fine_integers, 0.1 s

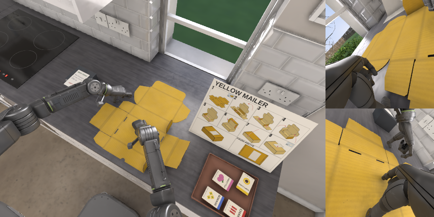R 546 11 9, 1 1 -100, 57 82 2, 62, tips 13 -11 101, 13 89 104, 5 37 63, -8 34 55, -18 33 50. L 665 177 12, 12 -11 -99, -73 67 -16, 31, tips 13 -10 91, 13 -69 91, 5 -37 63, -8 -34 56, -18 -33 50. Base. Camera 290 -220 844, 46 20 -87, 48 -88 5
54637,1097,920,9295,29948,236,6161,1278,-1112,10127,1260,8945,10363,497,3674,6267,-811,3383,5522,-1827,3315,5016,66491,17728,1213,-12387,28100,-2283,3090,1288,-957,9122,1293,-6942,9141,486,-3670,6269,-837,-3390,5568,-1783,-3310,5037,0,0,0

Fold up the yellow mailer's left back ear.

54595,1026,-386,9325,30031,-29,6355,1280,-1390,10061,1425,9207,10305,498,3666,6266,-813,3388,5524,-1816,3316,5023,66663,17756,1090,-12389,28120,-2289,3055,1279,-936,9122,1290,-6947,9135,487,-3671,6280,-820,-3393,5604,-1756,-3309,5070,2,13,3
